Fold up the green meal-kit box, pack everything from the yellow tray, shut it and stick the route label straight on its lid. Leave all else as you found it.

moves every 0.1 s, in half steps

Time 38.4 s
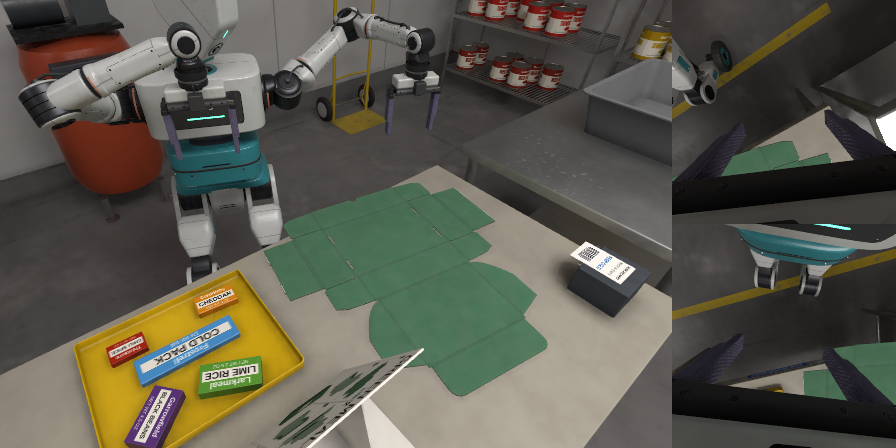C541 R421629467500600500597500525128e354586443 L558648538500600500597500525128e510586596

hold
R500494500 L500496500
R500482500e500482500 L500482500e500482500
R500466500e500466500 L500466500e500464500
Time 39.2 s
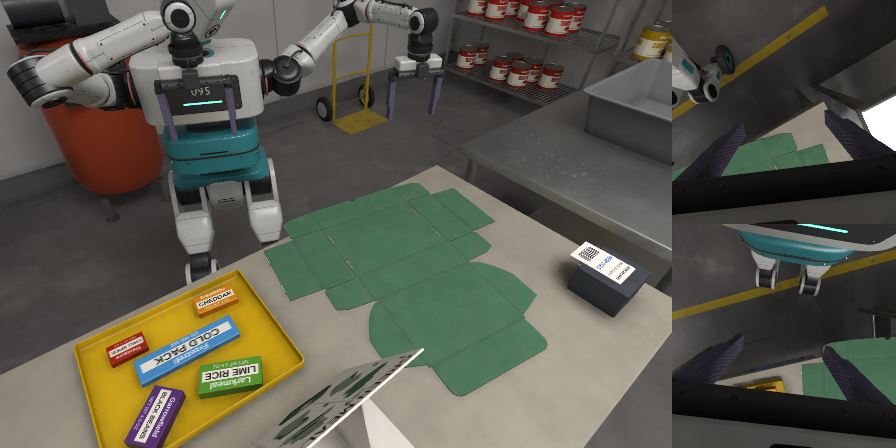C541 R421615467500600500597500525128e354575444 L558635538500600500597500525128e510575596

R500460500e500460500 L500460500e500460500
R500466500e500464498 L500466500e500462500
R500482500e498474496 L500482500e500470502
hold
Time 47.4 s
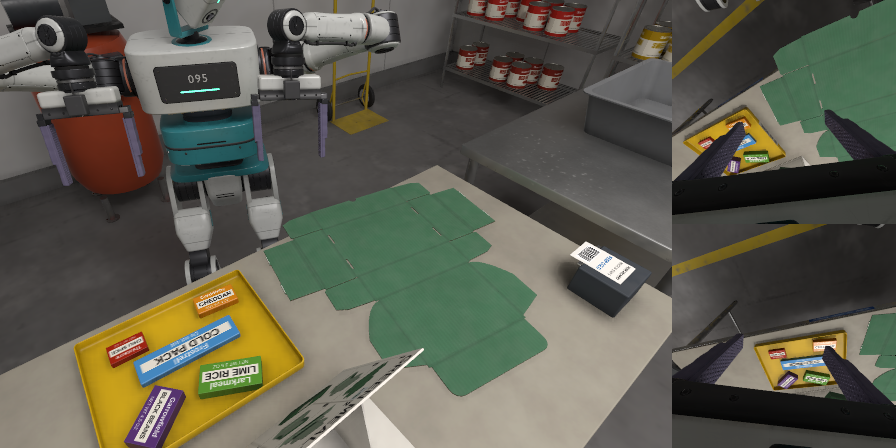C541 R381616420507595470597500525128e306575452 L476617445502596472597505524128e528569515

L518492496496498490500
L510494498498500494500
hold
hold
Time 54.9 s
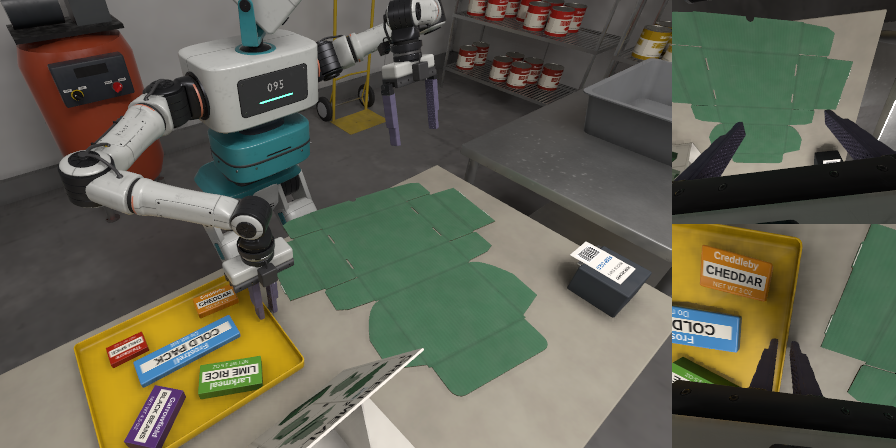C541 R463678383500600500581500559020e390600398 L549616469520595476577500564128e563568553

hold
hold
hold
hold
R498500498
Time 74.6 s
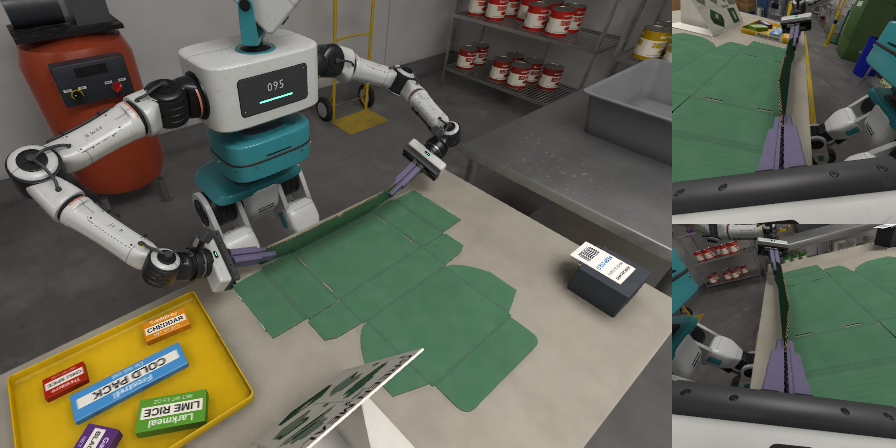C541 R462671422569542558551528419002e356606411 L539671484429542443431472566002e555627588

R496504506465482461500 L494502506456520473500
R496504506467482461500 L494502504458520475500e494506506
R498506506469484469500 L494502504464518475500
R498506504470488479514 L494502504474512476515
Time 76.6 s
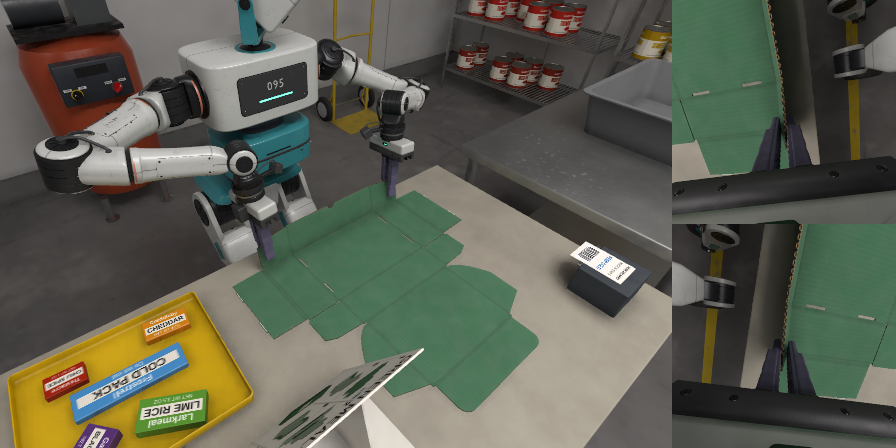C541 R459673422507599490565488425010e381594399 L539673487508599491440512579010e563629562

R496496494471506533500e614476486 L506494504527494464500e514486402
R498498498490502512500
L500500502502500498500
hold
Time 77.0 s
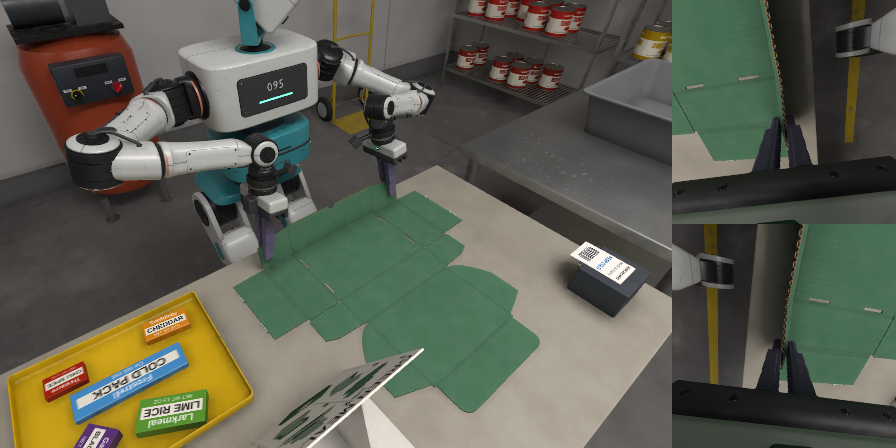C541 R458672421497598481565488425010e396591397 L540672487519598499440513579010e565627550

hold
R500500502
L498500500
R500500504
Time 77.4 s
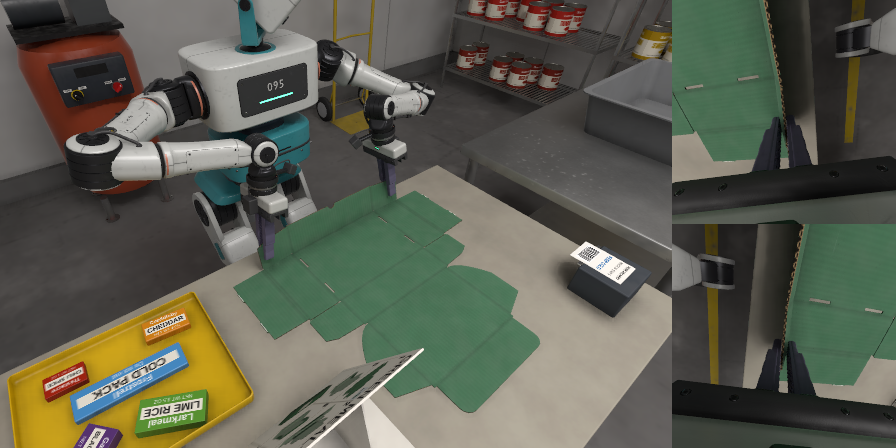C541 R458672421497598482565488425010e396591397 L540672487519598499440513579010e565627550

hold
L500500500
hold
hold
R500500500500500500490 L500500500500500500490
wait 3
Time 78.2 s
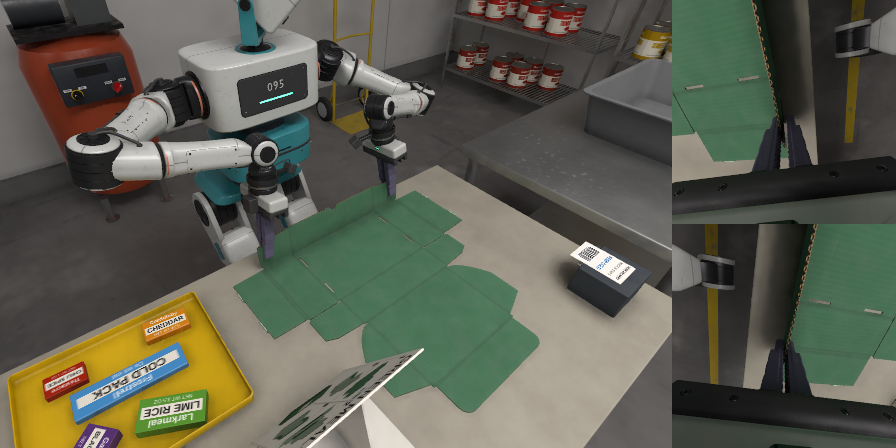C541 R458672422497598482565488425003e396591397 L540672487519598499440513579010e565627550

hold
hold
hold
hold
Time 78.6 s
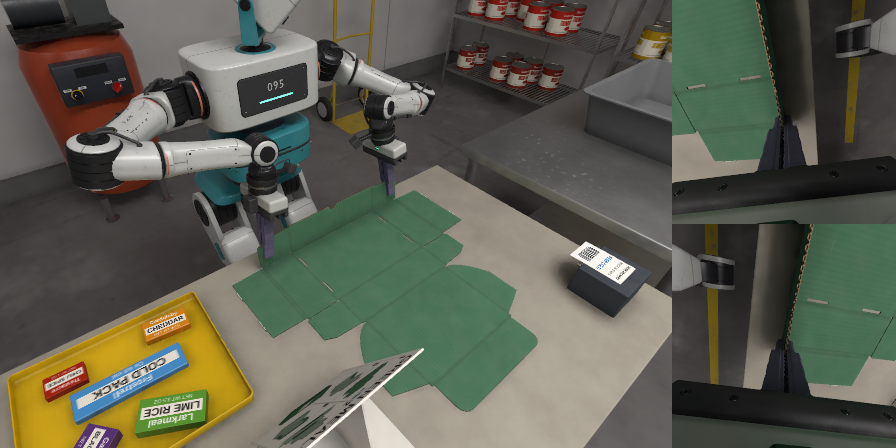C541 R458672422497598482565488425002e396591397 L540672487519598499440513579002e565627550

R502500496500494502500 L502500498502506500500
R508500490498480502500 L506498490502520498500e508480498
R516498484496464504500 L510498480504536496500e516460496
R524496480496450504500 L513496472504550496500e516448494
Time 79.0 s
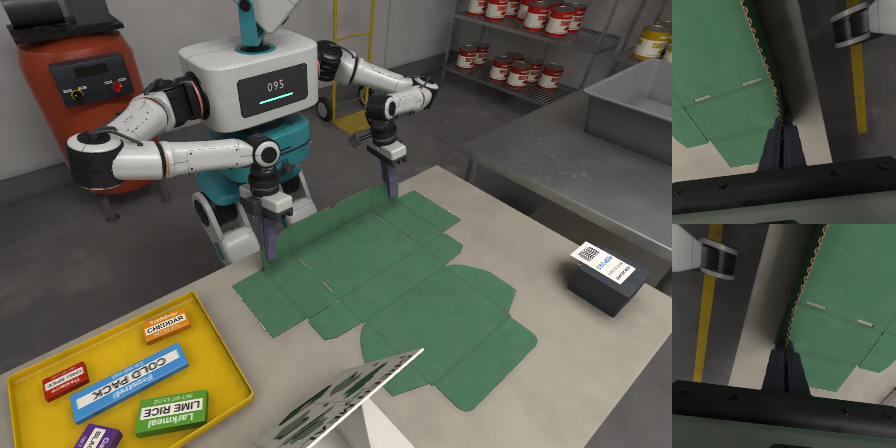C541 R461672419499598480579489440002e396591397 L542672484520598497458512590002e567622549

R532496481494440506500 L513496466504560494500e512452490
R536496485494436506500 L511496462504564494500e506470488
R538496489494434506500 L505496460506566494500e502486482
R542496493494434506500 L499496458506566494500e500490478
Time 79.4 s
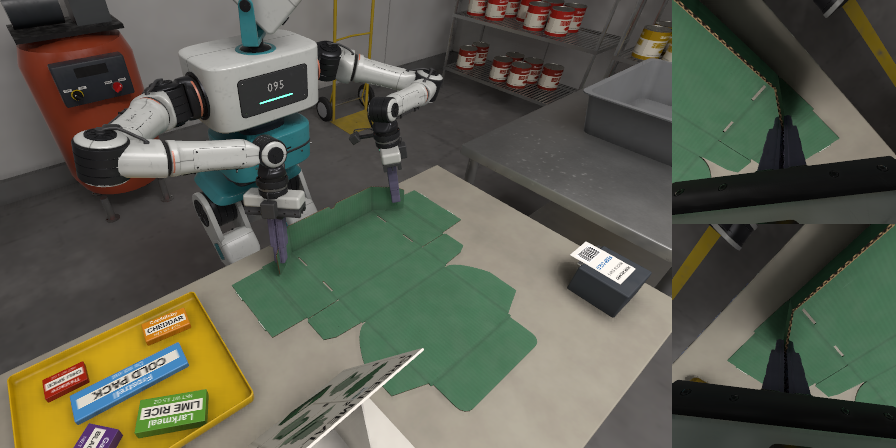C541 R469671416505597478599492486002e399589398 L544671476521597490507509599002e568615547

R542498497494434506500 L493496460504566492500
R542498503494434504500 L489496460504566492500
R540498509494434504500 L485498462504566492500
R540498513494432506500 L479498464504566494500
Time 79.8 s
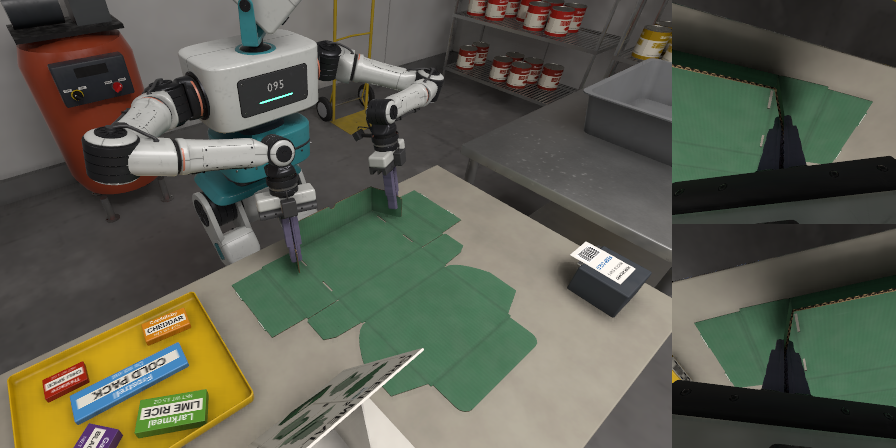C541 R478670417512597478593497537002e404588398 L541670467519597483555504583002e568613542

R538500519494432506500e522490502 L475500468506566494500
R534500523494434506500e520490502 L471500471506566492500
R530500527494434506500e518492502 L466500477506566494500
R527502531496434506500 L464502481506566494500
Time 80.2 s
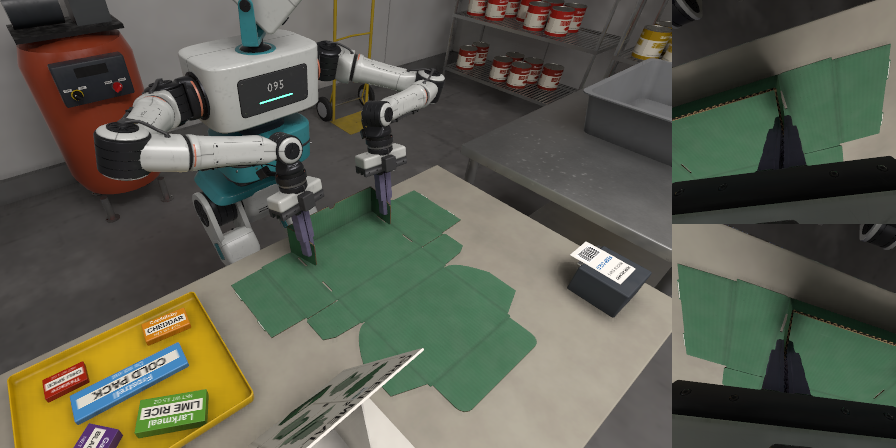C541 R484670422517597482567502575002e409587398 L535670462514597478587498550002e568612538

R523502532496434506500 L464502485506566494500
R517502536494434506500 L460502489506566492500
R513502538494436504500 L460502495504564492500
R507504538496438506500 L464504501506562494500
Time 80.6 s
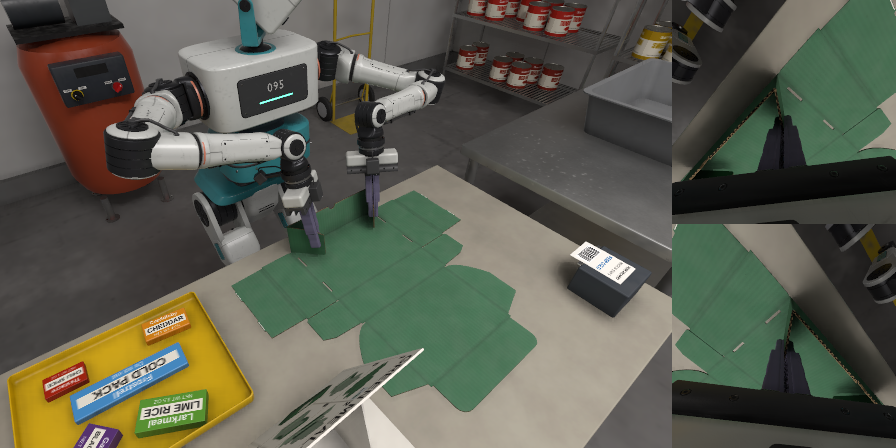C541 R489671431521597488515509598002e413586399 L525671459507597476600492495002e567611534

R503504534498444506500 L466504503506556494500
R499504530498450504500 L470504505504550494500
R498504526498458504500e508496502 L476504508504542496500
R498504520498468504500e508494502 L484504508504532496500
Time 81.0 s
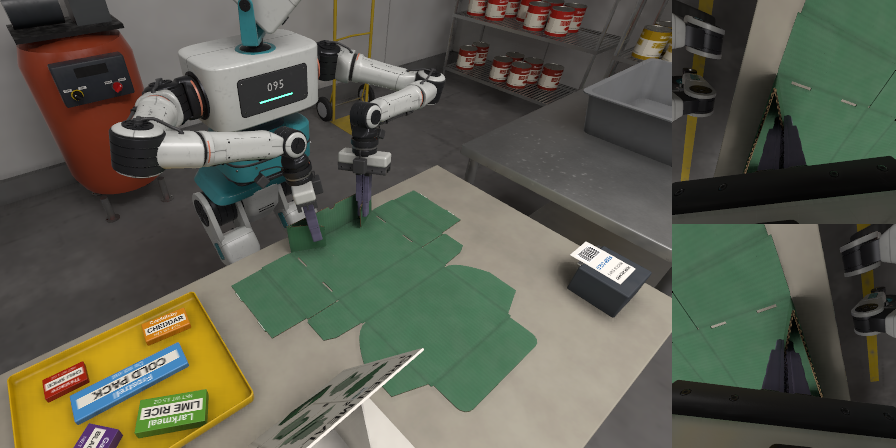C541 R489671436521597493482511598002e415586399 L519671460502597477592489463002e567610533

R498502512500480502500e502494502 L490502506502520498500
R498502506500490500500 L496502502502508498500
R500500498500504500500 L502500500500496500500
R502500486502522498500 L512500494498478502500
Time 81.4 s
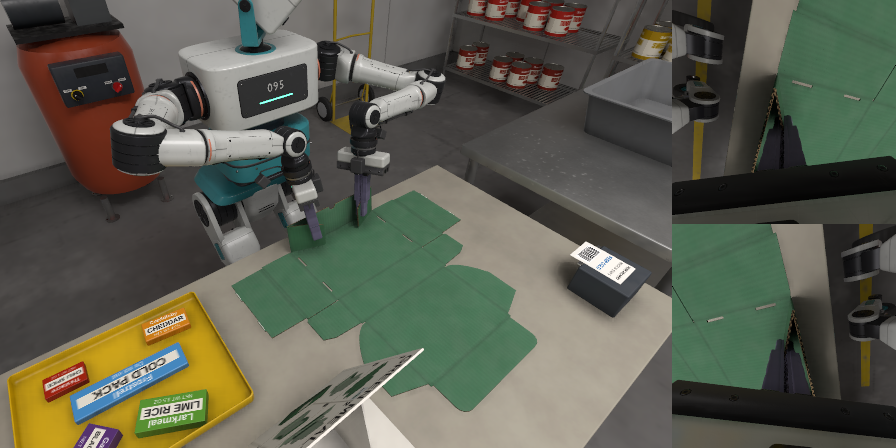C541 R489671437521598494477511597002e416585400 L518671461501597478590489458002e567610532

R504498474504540496500 L524498492498460504500
R503498466504556494500 L534498491496446504500
R499496460504564492500 L540496493494436504500
R493498458506568492500 L542498499494432506500
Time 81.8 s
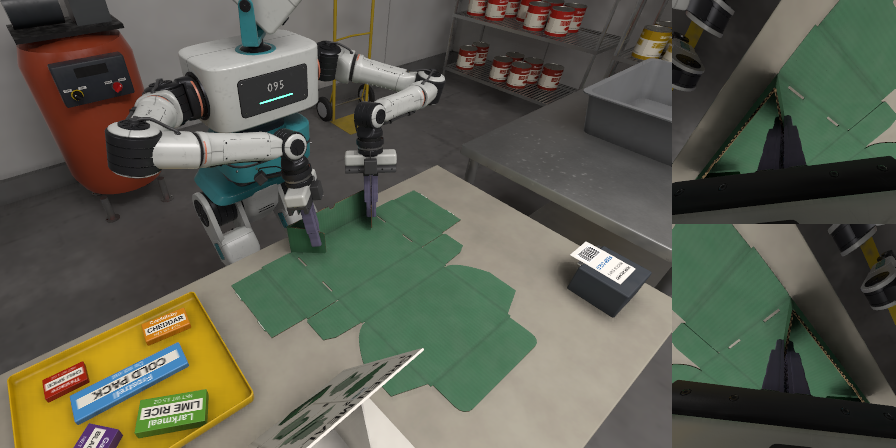C541 R489671430521597488521508597002e413586399 L526671459507597476600493501002e567611534

R487498458506570492500 L544498505496430506500
R481498460506570492500 L544498511496430506500
R479498466504568492500 L540498515494432506500
R477500472504562494500 L536500519496436506500
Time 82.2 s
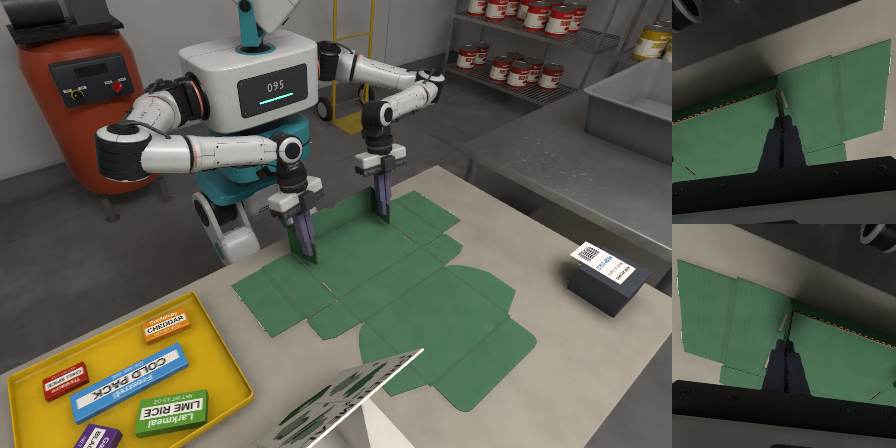C541 R485670422518597482564502577002e409587398 L534670461514597478588498547002e568612538

R476500478504552494500e486498500 L528500519496446504500
R480500484502540496500 L520500514498460502500
R488500490502526496534 L512500510498476502534
R494502496502512498500 L504500506500490502500
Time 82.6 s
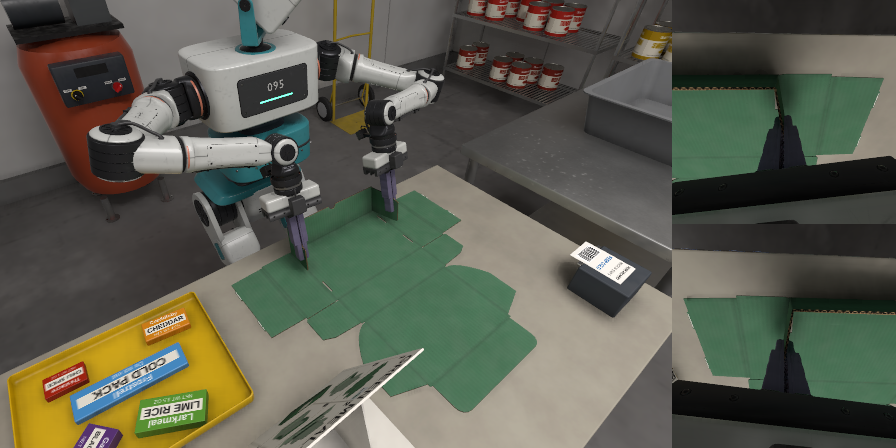C541 R481670418515597479586498552002e406587398 L539670465518597481568502573002e568613540

R500502500500502500500
L500500500
R500500500
hold
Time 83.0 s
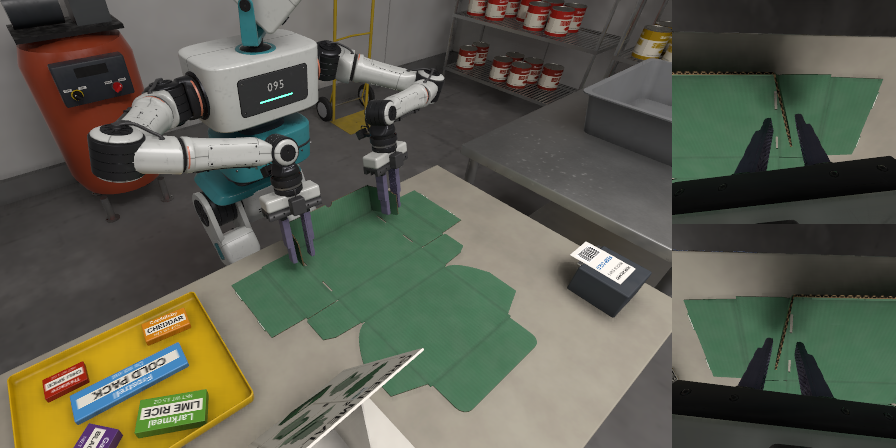C541 R481670418514597479586499551036e406587398 L539670465517597481568502573036e568613540

R500484500 L500484500
R500446500 L500448500
R502418498502506500503 L500420498500494500503
R502416492504518498500 L506416496500480504500
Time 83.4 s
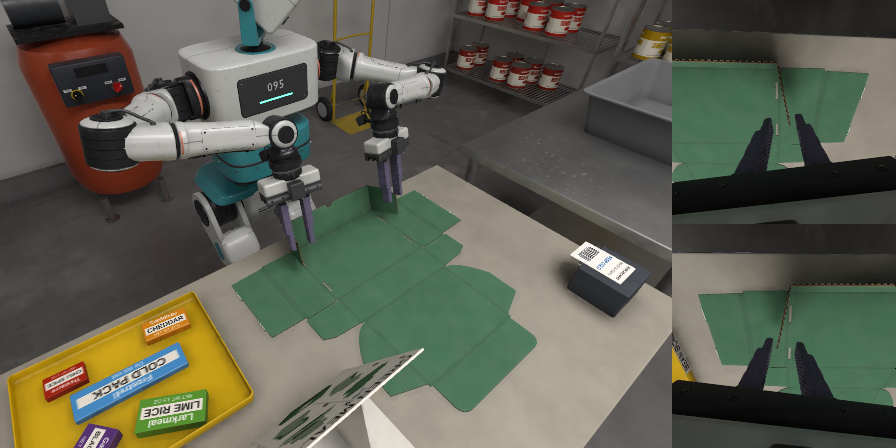C541 R481657418514597479588497548038e405583399 L539658465518597481565503576038e568608539

R506434482508536498510 L514432490500464508510
R511464472512560496500e510482506 L524464484498442514500e496462484
R515488466516574494508e512490504 L530490479498426518508e496472486
R515496464516578494500 L532496477498420518500e496492482
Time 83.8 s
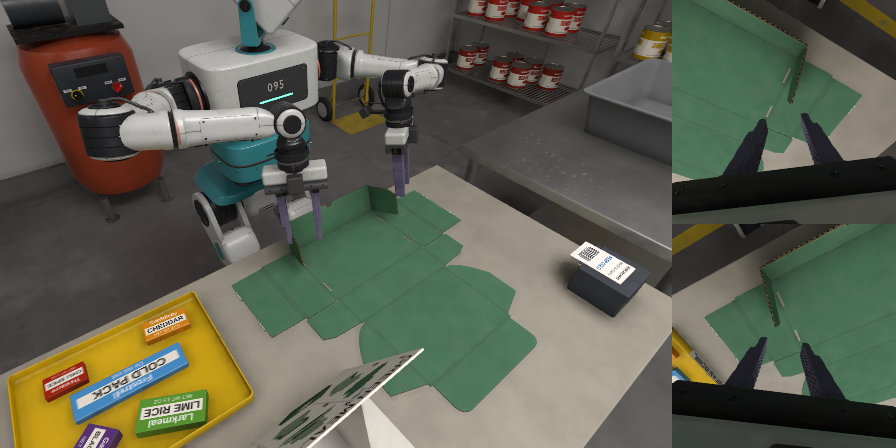C541 R483650411509598484600491502054e405578400 L545650461514598488522509597054e568601535

R517500466516580494508 L530498479498420518508
R517502466516580492500 L530500479496420516500
R517502466514580492509 L528504477496420514509
R517506466512580494500 L528508475498420514500
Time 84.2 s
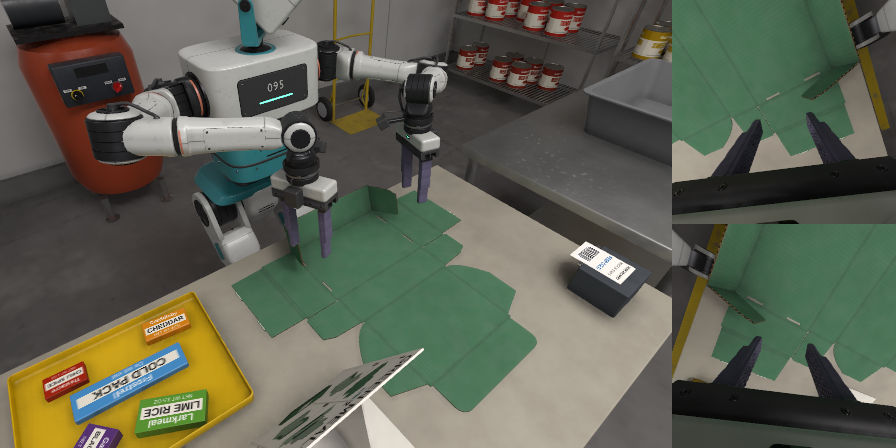C541 R486650405506599491585490449071e408580400 L551650456508599492467510594071e567602531

R519512466512580496510 L530510475498420514510
R521514466510582496500 L530514475498418510500
R521518466508582496511e520504502 L529518473498418508511
R521524466508580496500e522504502 L529522473498420508500
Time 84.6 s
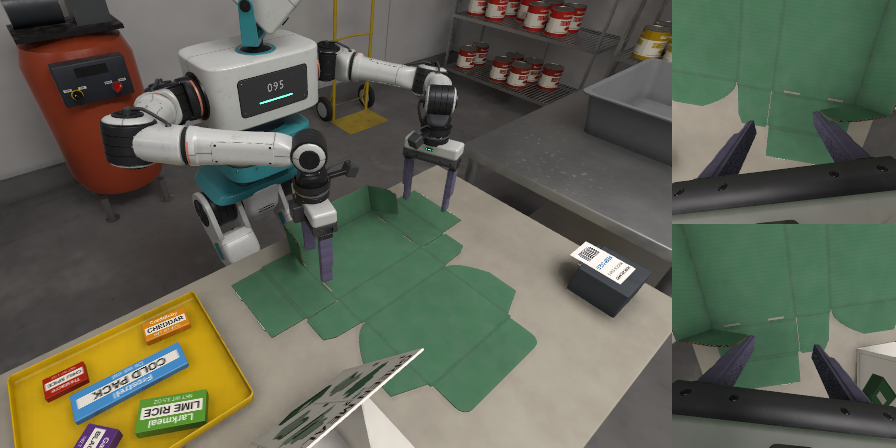C541 R491654396504600497530496405092e413582400 L558654450502600495413504549092e566604526

R523526466506580498512 L529526471500420508512
R523530466506582500500 L529530471500418506500
R523532466506582500512 L527534470502418504512
R523532468504580500500 L527534470502418504500
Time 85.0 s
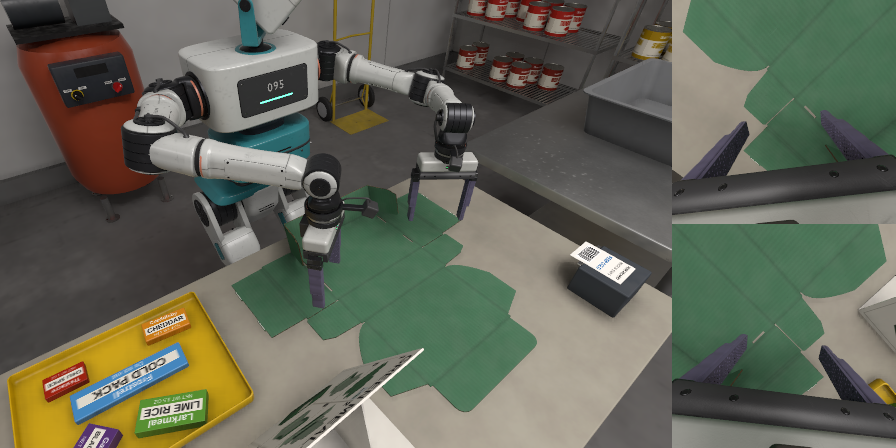C541 R496660390503600500475501403116e420585401 L563660444499600497400499495116e563607520

R525534468504580500512 L527534470502418504512
R525534466504582500500 L527532470502420504500
R519528472504568502500 L522526474502432504500
R510514486502536500500 L512514488500464500500
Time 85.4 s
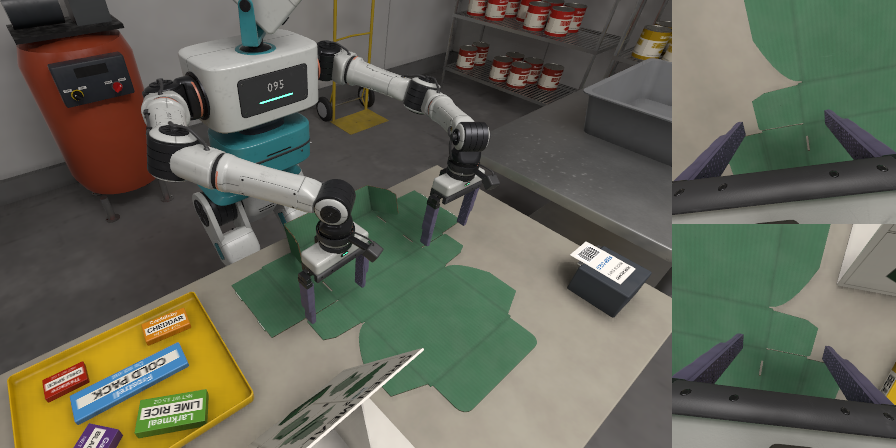C541 R501667383502600503425503434128e428590403 L569667438497600498420496440128e559609513

hold
hold
hold
hold
hold
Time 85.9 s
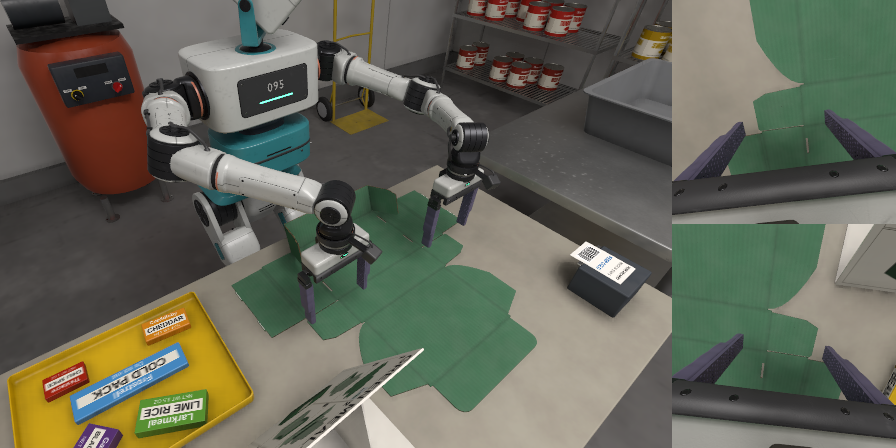C541 R501668383503600502422504437128e428590403 L569668438498600498422497437128e559609513

R500500498
hold
hold
hold
R498524500 L500524496
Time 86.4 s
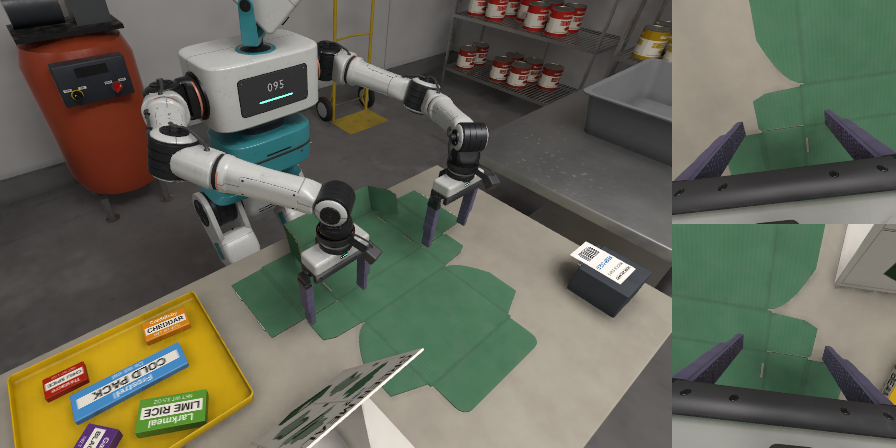C541 R501668382503600502422504437128e428590403 L569668438498600498422497437128e559609513

R496546500500502500500 L500548494500502502500
R496548498 L498550496
R498538500 L498536498
R498530502 L500528500
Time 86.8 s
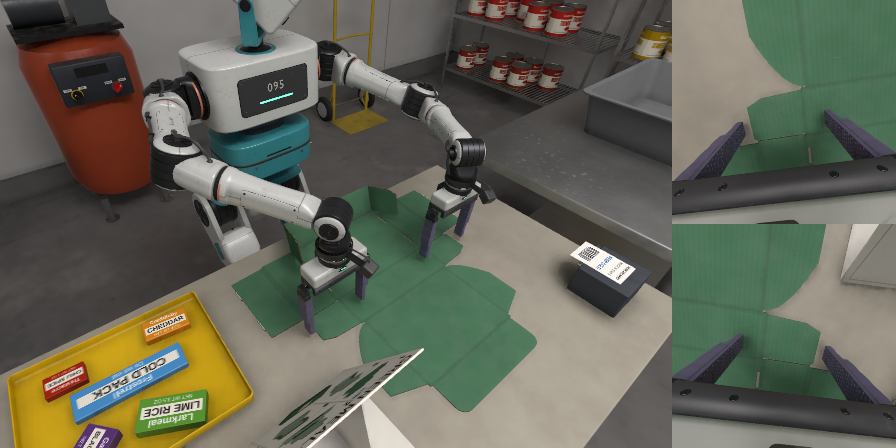C541 R501676382503600502422504438128e428595402 L569676437497600498422496438128e558613512

R500522500 L500522498
R506512504 L494514494
R512504510 L488504492
R512502510 L486502490
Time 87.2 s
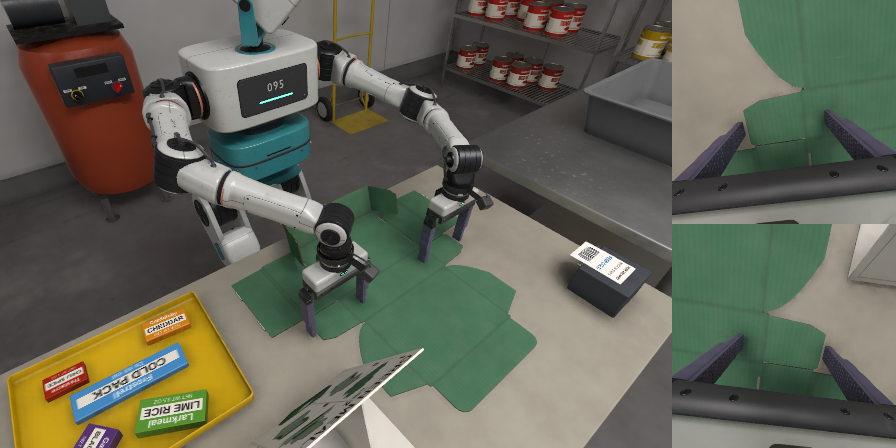C541 R502680383503600502422503438128e429597403 L568680436498600498422497438128e557614511

R508502506 L490502492
L492502494
hold
hold
L492500494
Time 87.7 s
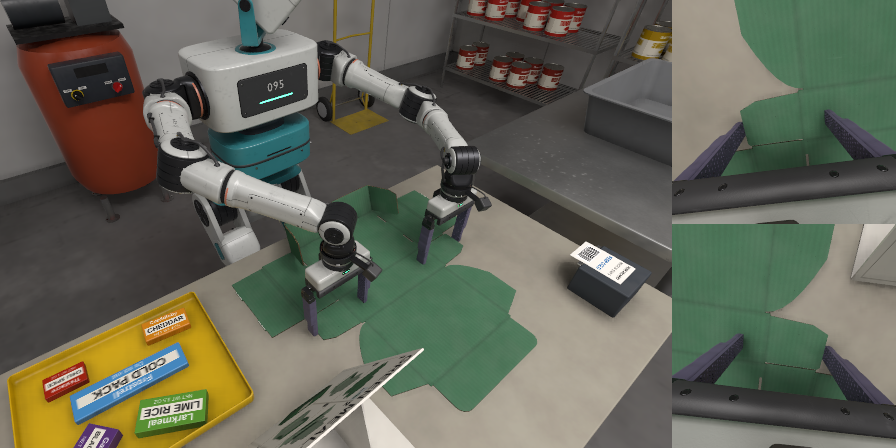C541 R502680384502600501422502438128e430597403 L568680436498600499422498437128e556614510

R506494504 L492494494
R506486504504500496500 L492486494496502504500
R506476506504500494500 L492476494494502506500
R508470508506500492500 L490470494494500508500
